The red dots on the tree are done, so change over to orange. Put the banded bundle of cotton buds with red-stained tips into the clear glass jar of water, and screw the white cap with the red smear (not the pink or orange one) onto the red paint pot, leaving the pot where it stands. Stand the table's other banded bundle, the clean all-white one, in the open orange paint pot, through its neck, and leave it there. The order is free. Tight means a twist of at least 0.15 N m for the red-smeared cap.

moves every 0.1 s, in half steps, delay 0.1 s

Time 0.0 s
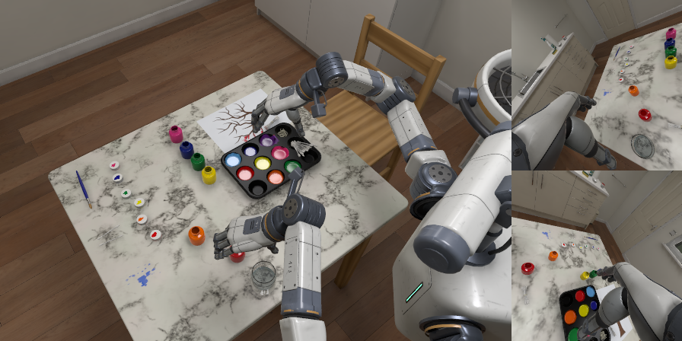C554 R515692424500600500401500516096t515488623i521606624m504606625r487607622l472604602e590681443 L497702348499600500599501485096t515512623i521394624m504394625r487393622l472396602e522664276

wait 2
Li501500500r500511501l500502501
Li502500500m501500500r500542494l502524507
Li502500500m502500500r502563467l506554496
Lr503551448l507561468
Ll505539455
Ll501511465
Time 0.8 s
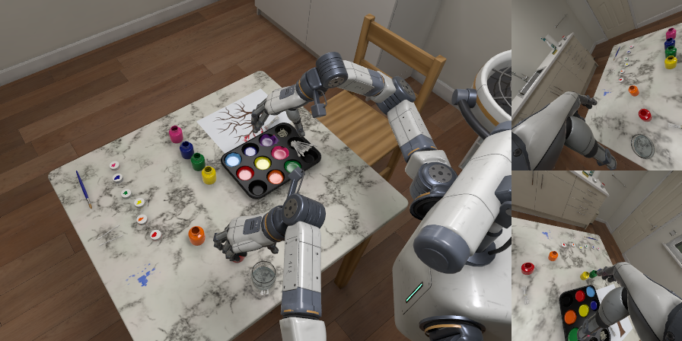C554 R515692424500600500401500516096t515488623i521606624m504606625r487607622l472604602e590681443 L497702348499600500599501485096t515512623i523394624m506394625r490460581l478459587e522664276

Ll500499484
Lr500499495l500499494
Rm500498500 Ll501500497
Ri498500500m500481499r500489501l500498501
Ri496500500m500456485r500458494l502476507 Lr500500499
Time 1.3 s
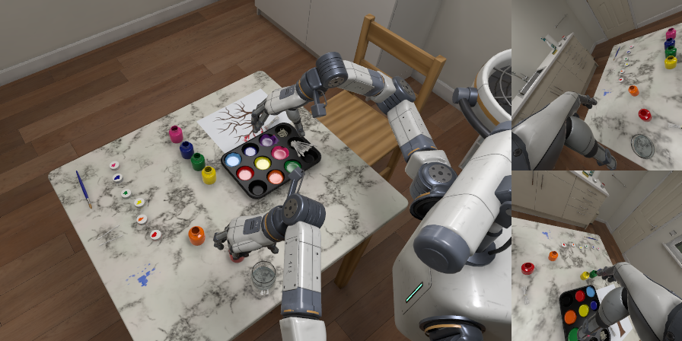C554 R515692424500600500401500516096t515488623i521606624m504605625r487606622l472604602e590681443 L497702348499600500599501485096t515512623i523394624m506394625r490459567l479461560e522664276

Ri495500500m502445462r502437467l506446496
Rm502459456r503449447l507439468
Ri498500500m502482469r502476457l505461455
Rl501489465
Rm500499494r500500496l500501484
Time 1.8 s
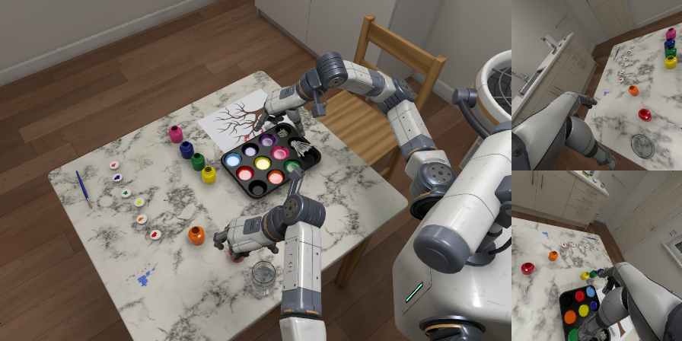C554 R515692424500600500401500516071t515488623i516604624m506544580r490539572l479538570e590681443 L497702348499600500599501485096t515512623i523394624m506394625r490460566l479461560e522664276

Rt500501500i500499500m500500495r500501495 Lt500499500i501501500m500501500
Rt500511501i500489501l501500497 L494504499505502497500t500488501i501515501m500512500
Rt500514501i500488501 L487510495514506495500i500515501
Rt500515501i500485501 L474522490527514488500t500486501i500513500m500512500
Rt500513500i500486500 L460534485541520483500t500490500m500510500
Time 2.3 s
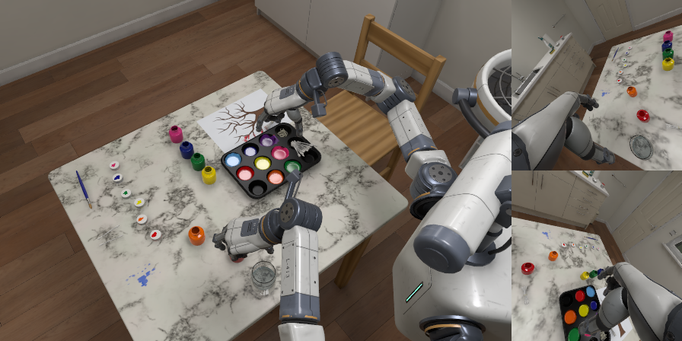C554 R515692424500600500401500516054t515499624i516594625m506544574r490540567l479539560e590681443 L495703348503600507598499482079t515501624i524409625m506405625r490460566l479461560e521669269

Rt500513500i500487500 L451542480550524479500t500494500i500504500m500505500
Rt500503500i500498500 L447546479555526476500t500496500m500505500
Rt500511500i500491500m500500499r500500498l500500498 L445550479557528476500t500493500i500505500r500500499l500500499
Rt500503500i500496500m501500500r500500499l500500499 L443552481559528477500t500499500i500501500m500501500
Rm500500501 L445550481556524478500m500501500r499500500
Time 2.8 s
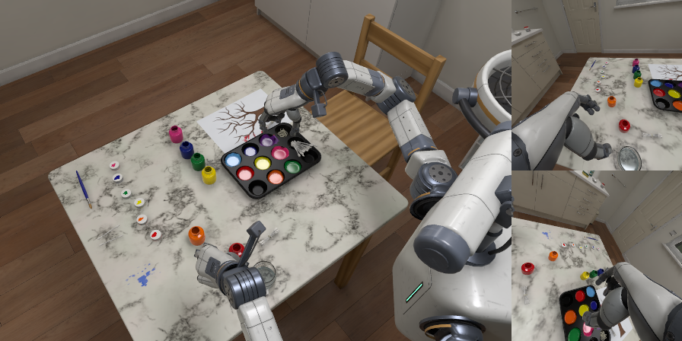C554 R515692424500600500401500516032t515514625i516579625m506544574r490540566l479539559e590681443 L483715345531582548589492455061t515490624i524415625m506413625r490460566l479461559e526692254

Rt500503499i500495499m500500501 L450546484550522479500i500498500r500500501
Rt500501500i499500500l500500501 L460542489543520481500
Rt500507499i500493499m500500499l501500500 L473530494534514487500
Rt500499500i500503500 L482518496520508494500
L492508498509504498500
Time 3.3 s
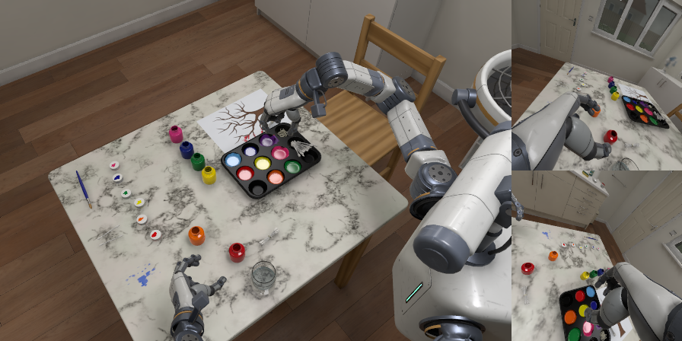C554 R515692424500600500401500516024t515519624i515573625m506544574r490540566l479539559e590681443 L473723342553551567579499439063t515492624i524414625m506414625r490460567l479461559e525706264

hold
Rm500500501l500500501
hold
hold
R496502493496500501500
R489504479487498501500
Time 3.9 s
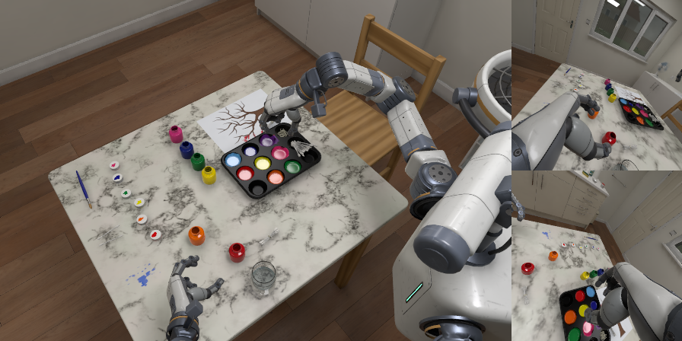C554 R515692424500600500401500516029t515516624i515577625m506544575r490540566l479539560e590681443 L473724342554550568578500438063t515492624i524414625m506414625r490460567l479461559e525707265

R478506464479498501500
R471506448471498501500e484498496
R464508432461498501500e482496496
R461504419451500501500e475500494
R458500406443502499500e471502493
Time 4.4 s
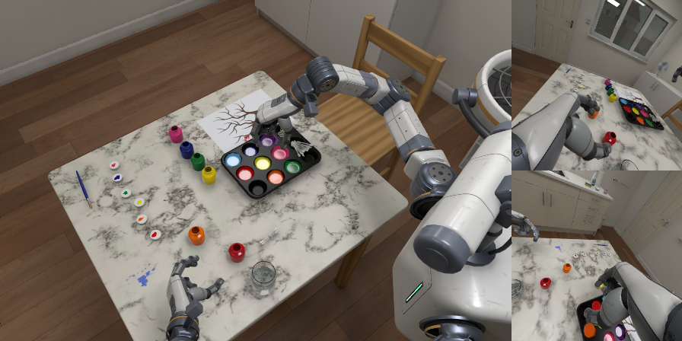C554 R508694409499596473401503514029t515516624i515577625m506544575r490540566l479539560e585681442 L473724342554550568578500438063t515492624i524414625m506414625r490460567l479461559e525707265

R455492395432506494500e469506493
R453484393425510489500e463504489
R451476394418514481500e462504487 Le498498500
R448468397412518473500e460504485
R439462408405524466500e457504482 Le500502498
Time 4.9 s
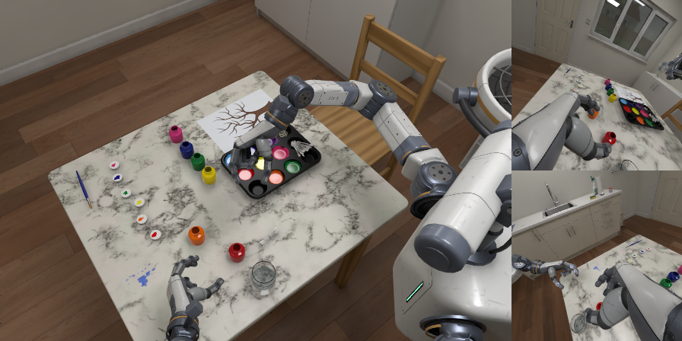C554 R495688379502557418404524514029t515516624i515577625m506544575r490540566l479539560e574682439 L473724342554550568578500438063t515492624i524414625m506414625r490460567l479461559e525706264

R429460424403530459500e457502480 Le500502500
R419464444401534450500e456502477 Le500500500
R406472464400540444500e454502475 Le500500500
R396482488401544440500e455504473 Le500500500
R389492509396548435500e454504469 Le500500500
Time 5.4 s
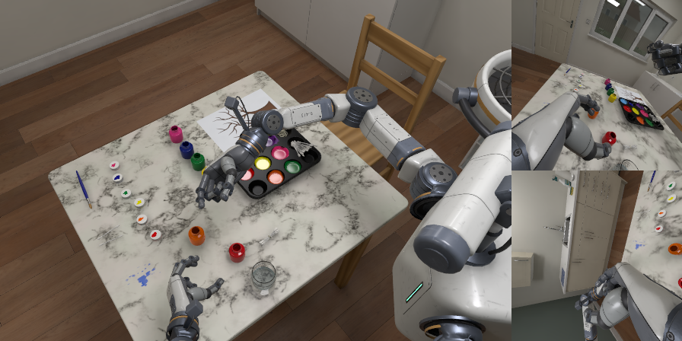C554 R472676362478473406428569498029t515516624i515577625m506544575r490540566l479539560e561683432 L472724342554550568578500438063t515492624i524414625m506414625r490460567l479461559e525706264

R385494525392550434500e453506462
R389496536386550434500e450506460
R398510542384548436500
R410534545384548436500
R427558540389546439500
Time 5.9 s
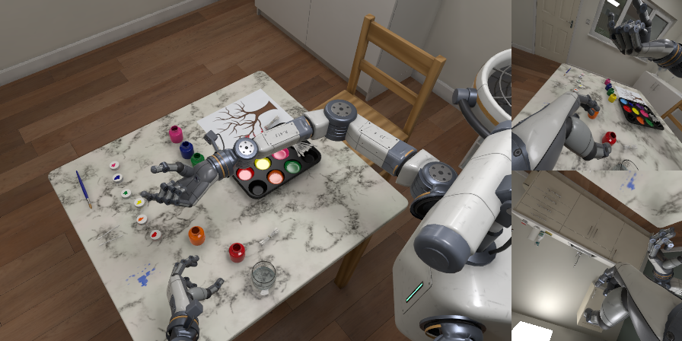C554 R441674373420442483461571441029t515516624i515577625m506544575r490540566l479539560e548684421 L473724342554550568578500438063t515492624i524414625m506414625r490460567l479461559e525706264

R445576532394546442500
R462590522402546444500
R479594511411544449500e471502456
R494592501422542455500e477502460
R506588493432542457500e479506460
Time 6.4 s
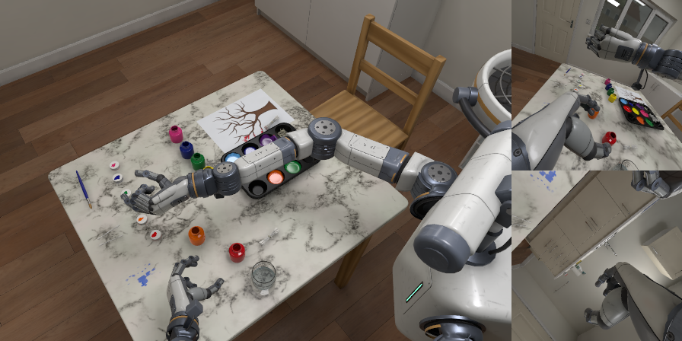C554 R429699382414505550452521415029t515516624i515577625m506544575r490540566l479539560e540687409 L473724342554550568578500438063t515492624i524414625m506414625r490460567l479461559e525706264

R514580485443538462500e482502463
R518568484454532469500e484500470
R518554484463528475500e489502475
R518540486472522481500e492502482
R513528489480516487500
